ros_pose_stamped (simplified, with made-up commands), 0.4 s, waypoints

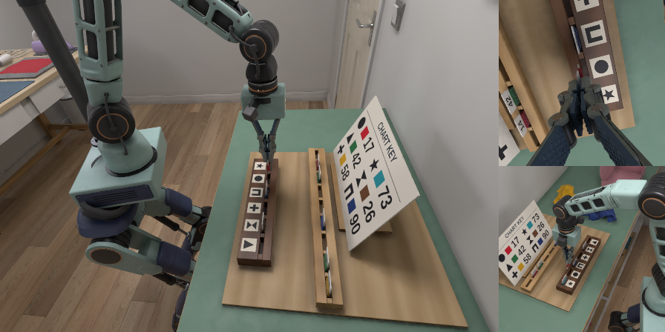R 418 -118 134, 1 -2 -100, -97 26 -1, 0. Camera 333 -673 592, 4 75 -66, 99 -14 -9
pose: {position: {x: 0.4185, y: -0.1179, z: 0.1338}, orientation: {x: 0.609, y: -0.793, z: 0.010, w: 0.001}}
gripper: {position: 0.0003}

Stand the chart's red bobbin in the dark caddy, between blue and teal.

pose: {position: {x: 0.4180, y: -0.1136, z: 0.1037}, orientation: {x: 0.609, y: -0.793, z: 0.006, w: -0.001}}
gripper: {position: 0.0000}
